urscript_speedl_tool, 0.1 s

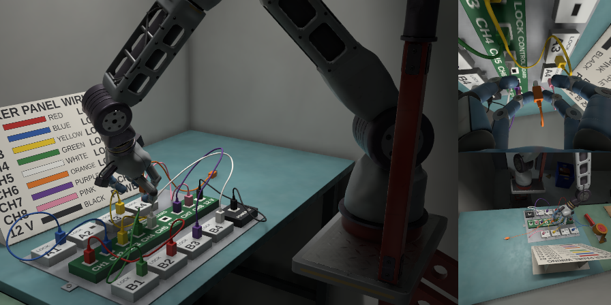R -194 445 1072, 13 86 50, -88 -14 46, 46, tips 18 -30 130, 18 31 129, -18 19 146, -18 -8 143. Base. Camera 533, 0 31 95, 100 -1 0

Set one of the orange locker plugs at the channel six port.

speedl(in_tool([0.033, -0.067, 0.066, 0.00, 0.00, 0.00]), a=5)
rq_move(162)
set_thumb([0.000, 0.000, 0.000])
set_index([0.000, 0.000, 0.000])
set_middle([0.000, 0.000, 0.000])
set_ring([0.000, 0.000, 0.000])
set_base([0.000, 0.000, 0.00])
